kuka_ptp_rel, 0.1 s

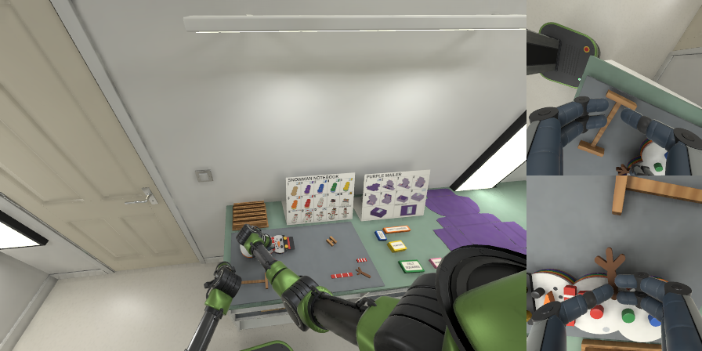R joints -23 18 59 -38 -91 -69, 531 -106 901, 0 0 -100, -9 100 0, 2, tips 0 -10 128, 12 9 130, -12 10 130. L joints -33 -11 102 -32 -64 -126, 410 74 949, 1 0 -100, 97 25 1, 15, tips 0 17 130, 12 -15 131, -12 -16 131. Torso joints 838. Base. Camera 115 -17 1849, 72 -16 -68, -21 -98 0

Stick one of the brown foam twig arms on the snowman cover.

R: PTP_REL {A1 -0.05, A2 -0.03, A3 -0.29, A4 0.01, A5 0.22, A6 0.23}
R: GRIP(0.0)
L: GRIP(15.0)
